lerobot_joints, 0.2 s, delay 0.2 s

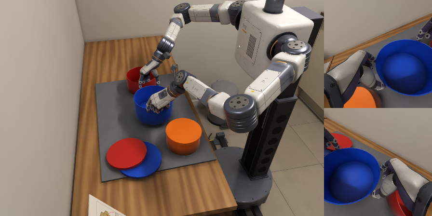R joints 69 53 -86 113 43 -54 78, 551 -149 138, 0 29 -96, 100 0 0, 49, tips 9 3 124, 12 92 125, 6 44 67, -10 41 60, -21 41 54. L joints 77 34 -97 110 37 -63 98, 547 27 137, 1 -29 -96, -100 -3 0, 50, tips 10 -3 124, 12 -92 125, 6 -44 70, -10 -41 62, -22 -40 56. Torso joints 765. Base. Camera 739 955 935, -17 -75 -64, -97 23 -1
{"right_j1.pos": 68.9, "right_j2.pos": 53.3, "right_j3.pos": -86.5, "right_j4.pos": 113.1, "right_j5.pos": 42.8, "right_j6.pos": -54.0, "right_j7.pos": 77.7, "right_grip.pos": 51, "right_thumb_x.pos": 9.0, "right_thumb_y.pos": 3.4, "right_thumb_z.pos": 124.2, "right_index_x.pos": 11.6, "right_index_y.pos": 92.0, "right_index_z.pos": 125.2, "right_middle_x.pos": 6.2, "right_middle_y.pos": 43.5, "right_middle_z.pos": 67.3, "right_ring_x.pos": -9.8, "right_ring_y.pos": 40.7, "right_ring_z.pos": 60.2, "right_little_x.pos": -21.5, "right_little_y.pos": 40.6, "right_little_z.pos": 54.2, "left_j1.pos": 77.4, "left_j2.pos": 33.8, "left_j3.pos": -97.3, "left_j4.pos": 109.7, "left_j5.pos": 37.0, "left_j6.pos": -62.7, "left_j7.pos": 98.0, "left_grip.pos": 52, "left_thumb_x.pos": 10.4, "left_thumb_y.pos": -2.7, "left_thumb_z.pos": 124.5, "left_index_x.pos": 12.2, "left_index_y.pos": -92.3, "left_index_z.pos": 125.0, "left_middle_x.pos": 6.3, "left_middle_y.pos": -43.8, "left_middle_z.pos": 70.1, "left_ring_x.pos": -10.0, "left_ring_y.pos": -40.5, "left_ring_z.pos": 62.4, "left_little_x.pos": -21.6, "left_little_y.pos": -39.9, "left_little_z.pos": 56.3, "t1.pos": 764.9, "forward.pos": 0.0, "left.pos": 0.0, "turn_left.pos": 0.0}

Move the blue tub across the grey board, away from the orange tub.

{"right_j1.pos": 72.8, "right_j2.pos": 47.6, "right_j3.pos": -86.5, "right_j4.pos": 91.0, "right_j5.pos": 59.2, "right_j6.pos": -44.4, "right_j7.pos": 57.1, "right_grip.pos": 36, "right_thumb_x.pos": 14.8, "right_thumb_y.pos": 7.7, "right_thumb_z.pos": 124.9, "right_index_x.pos": 14.9, "right_index_y.pos": 86.8, "right_index_z.pos": 126.2, "right_middle_x.pos": 6.2, "right_middle_y.pos": 43.5, "right_middle_z.pos": 67.2, "right_ring_x.pos": -9.9, "right_ring_y.pos": 40.9, "right_ring_z.pos": 60.1, "right_little_x.pos": -21.2, "right_little_y.pos": 40.6, "right_little_z.pos": 54.1, "left_j1.pos": 79.0, "left_j2.pos": 21.5, "left_j3.pos": -96.4, "left_j4.pos": 86.5, "left_j5.pos": 44.5, "left_j6.pos": -54.8, "left_j7.pos": 89.5, "left_grip.pos": 36, "left_thumb_x.pos": 15.3, "left_thumb_y.pos": -7.7, "left_thumb_z.pos": 124.4, "left_index_x.pos": 15.2, "left_index_y.pos": -86.1, "left_index_z.pos": 126.0, "left_middle_x.pos": 6.3, "left_middle_y.pos": -43.8, "left_middle_z.pos": 68.4, "left_ring_x.pos": -10.0, "left_ring_y.pos": -41.5, "left_ring_z.pos": 61.4, "left_little_x.pos": -20.6, "left_little_y.pos": -39.9, "left_little_z.pos": 55.3, "t1.pos": 764.0, "forward.pos": 0.0, "left.pos": 0.1, "turn_left.pos": 0.0}
